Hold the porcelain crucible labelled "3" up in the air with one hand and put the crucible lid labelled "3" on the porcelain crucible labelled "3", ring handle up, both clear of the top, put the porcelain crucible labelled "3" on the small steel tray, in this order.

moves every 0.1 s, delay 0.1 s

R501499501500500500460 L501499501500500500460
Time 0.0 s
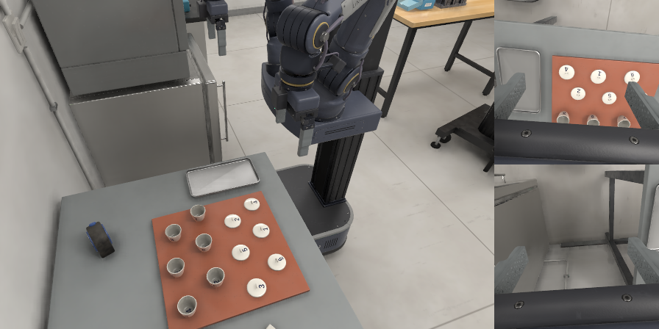C544 R478601483500600500531500405110e514532552 L523612391500600500531500405110e577534445

R500503494498503498460 L499501495500505500460
R500510483496509494460 L496505485500512500460
R499518470494514490500 L492510473500520500500
R499523458492519487460 L489514463500526500500
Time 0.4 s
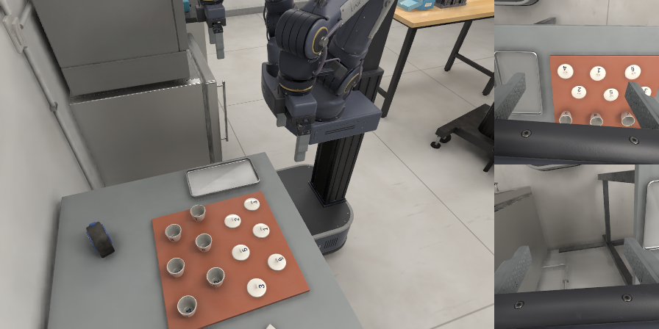C544 R478607474510599493516492402080e510534547 L521615383500600501510501401092e572534440

R498525453490521486465 L487516459499529500460
R498525452490522486500 L488517459499530500460
R498525452490522486500 L488518460499531501460
R499525453490522485500 L489520461499531501462
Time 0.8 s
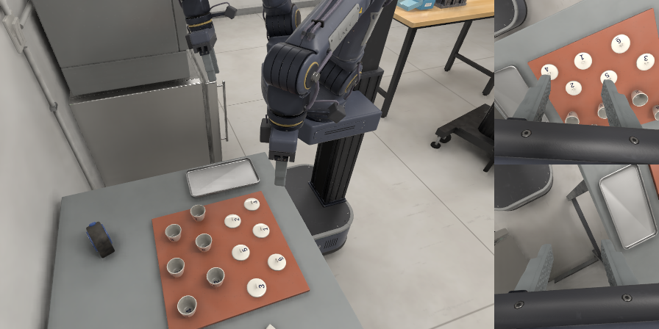C544 R476618453525594475482479404052e502542534 L516623365500600501467501406034e560540428

R498526452489522485500 L489522461499531500500
R497526452489522485500 L489524462499531500500
R497525452489522486500 L489525464499531500500
R496525453489523486500 L489527465500531501500
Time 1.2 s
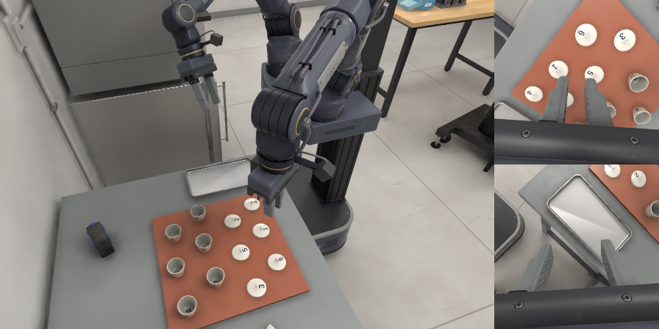C544 R475629433532582453448474419052e494551525 L511634349501600500429501430018e551551414

R496525453490522486500 L490530467500531501500
R495527453490523485500 L491533468499531500500
R496526452489523485500 L492532472499529500500
R495525454489522486500 L493530477499526501500
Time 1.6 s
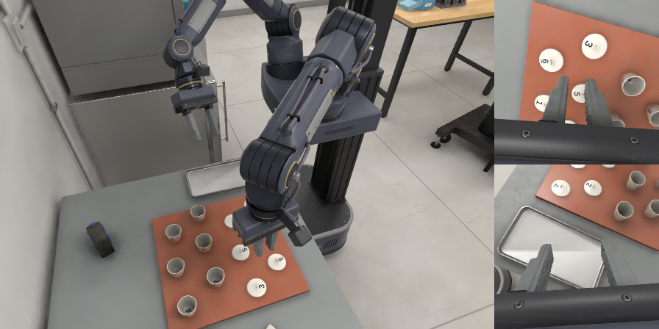C544 R473639415531569435423477440052e487563516 L507646337501600501408501461018e545566402

R495526454489522486500 L495527482499523501500
R494526455490522485500 L496521487499518500500
R494525457490522486500 L497513493499511500500
R494523460490520487500 L499505498
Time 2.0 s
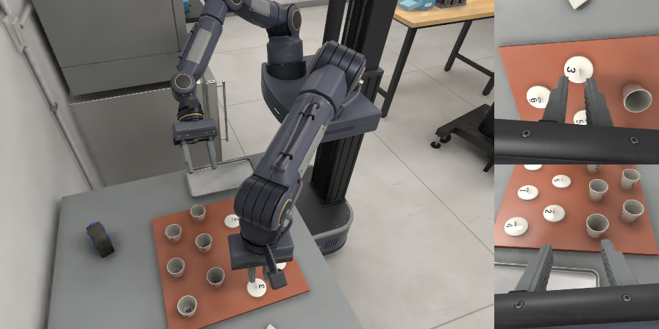C544 R470650396520554418405490470052e482580508 L505656331500600500401500487018e542577397

R496518468492516490500
R496515475494513492500
R498508485496509495500 L501498501500500500500
hold
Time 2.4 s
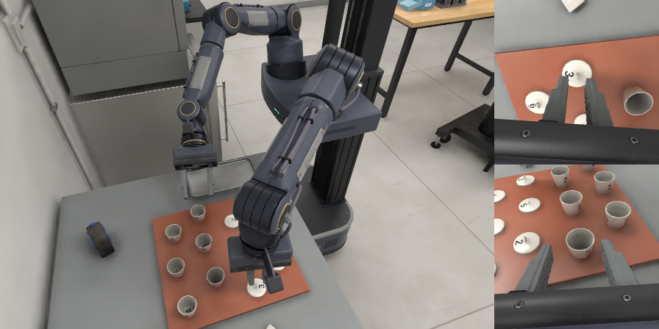C544 R468657384510544411401500489052e481593503 L505656330500600500401500488018e542577397

L501499502
R501498501
hold
hold
hold
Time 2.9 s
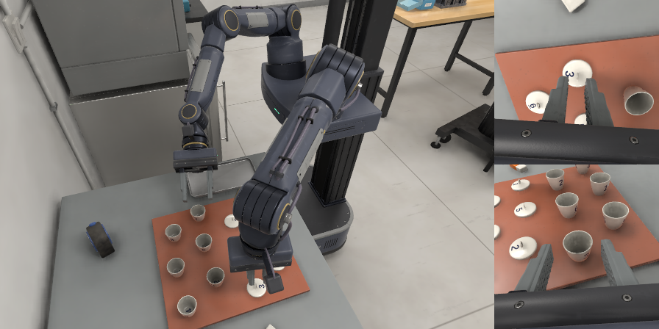C544 R468657384509544411401500490052e481593503 L505656330500600500401500488018e542577397

R501499502
R502498503 L501497503
hold
hold
hold
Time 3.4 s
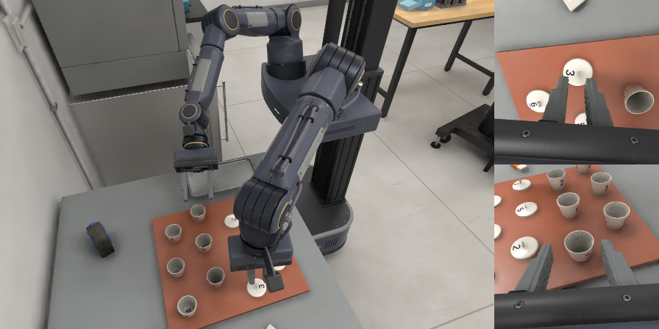C544 R469657384509544411401500490052e480593504 L505656331500600500401500488018e543576397

R500507497 L499509503500501500500
R500515492 L498518505
R501518489499500500500 L499522504
R501514490 L500518503499501500500
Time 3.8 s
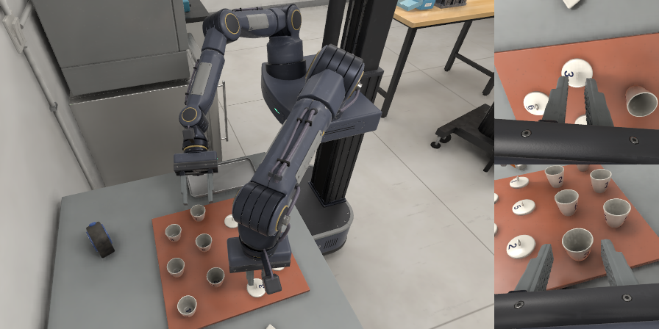C544 R469662381510544411401500489052e482599500 L504662332500600500401500488018e542578396

R501510494 L501513502
R501506497 L500508502
hold
R501500501
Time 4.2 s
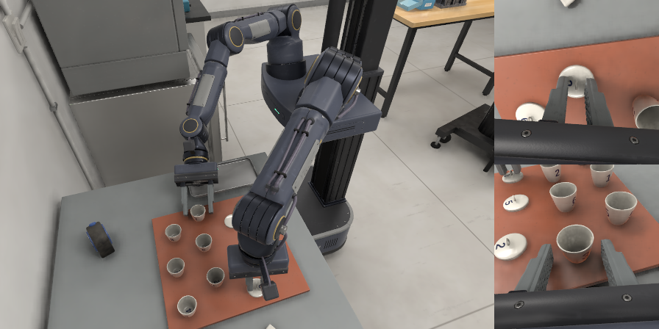C544 R469665379510543410401500490052e484604498 L504666332500600500401500489018e542580396

hold
R501499502500500500478 L501499501500500500482
hold
R500499501
hold
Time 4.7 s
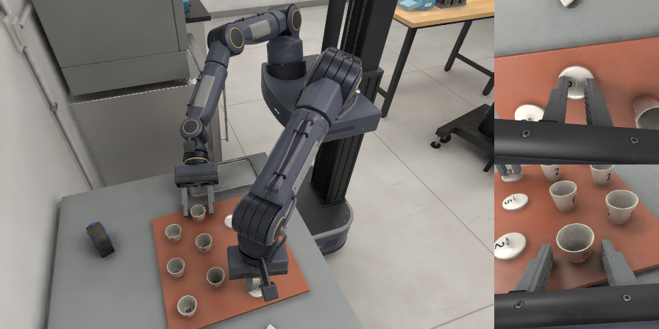C544 R468666379510543410401500490044e484604498 L504666332500600500401500489018e542580396

hold
hold
hold
hold
R502490503 L500487503
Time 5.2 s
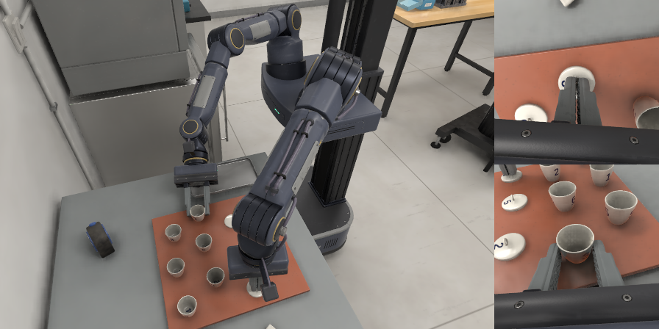C544 R468666379510543410401500490034e484604498 L504666332500600500401500489002e542580396

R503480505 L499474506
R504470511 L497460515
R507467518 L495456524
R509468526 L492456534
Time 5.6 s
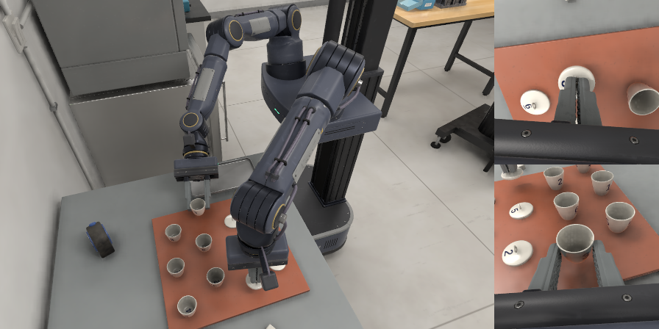C544 R470655382509543410401500490034e482593502 L503653337500600499401500489002e544570401

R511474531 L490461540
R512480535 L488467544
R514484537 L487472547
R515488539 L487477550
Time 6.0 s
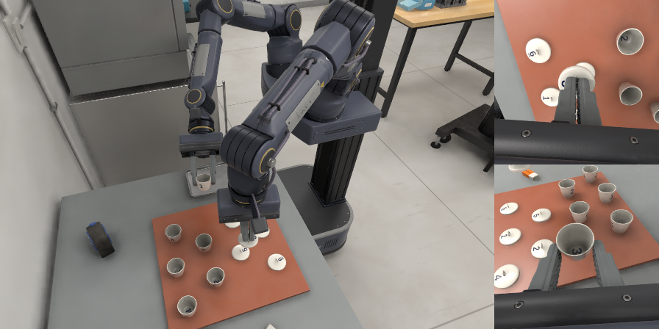C544 R475646396509543410401500490034e471583517 L498639354500600499401500489002e547555411

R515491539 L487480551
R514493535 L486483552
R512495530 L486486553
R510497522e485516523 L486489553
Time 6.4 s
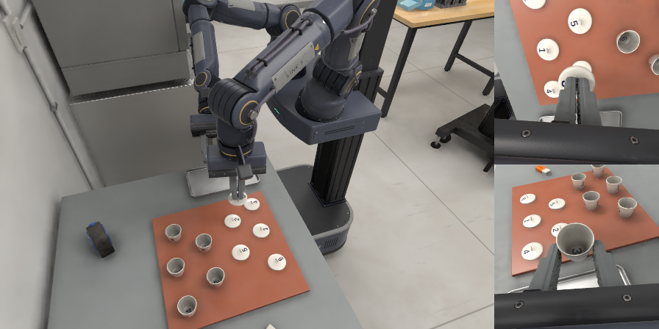C544 R480643410509544410401500490034e459589534 L492632375500600499401500489002e550546421

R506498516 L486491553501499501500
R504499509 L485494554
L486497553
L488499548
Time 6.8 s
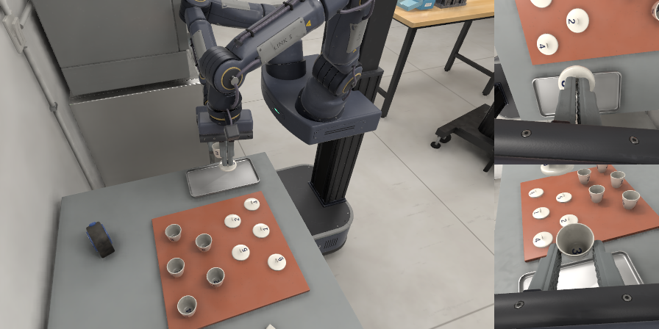C544 R482643414510544410401500489034e457592538 L486630397500600500401500488002e552541428

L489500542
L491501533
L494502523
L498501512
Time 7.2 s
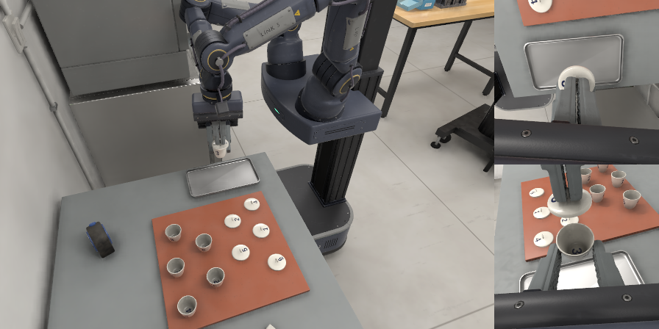C544 R481643414510544410401500490034e457592538 L482631411500600500401500488002e552540430

hold
hold
hold
R497502491501500501500 L496499490
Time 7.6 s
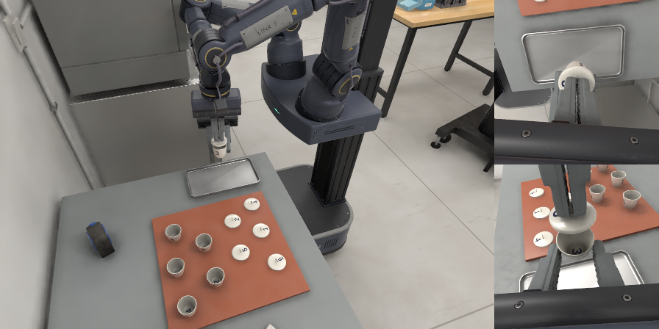C544 R481643414509544410401500490034e457592538 L482631412500600500401500488002e552540430

R493505480503500501500 L492499479
R491507471504500500500 L490499470
R488505469503500501500e551458448 L490499468
R486504466503501501500e552476448 L488499466
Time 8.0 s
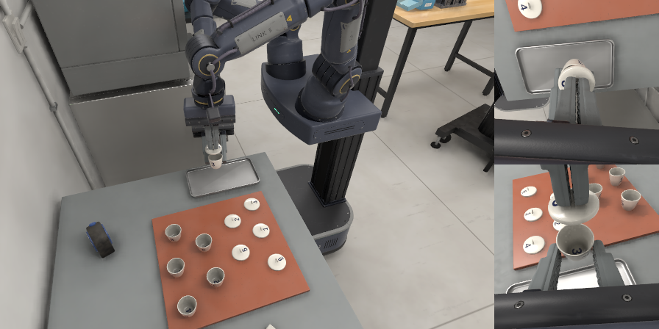C544 R478646403510547412401500489034e472577521 L478631401500600500401500488002e547543426

R484511464505501501500e549499447 L486499463
R483517460506501501500 L484499459
R484525459506500501500 L485499459
R487530465506501501500 L487499465
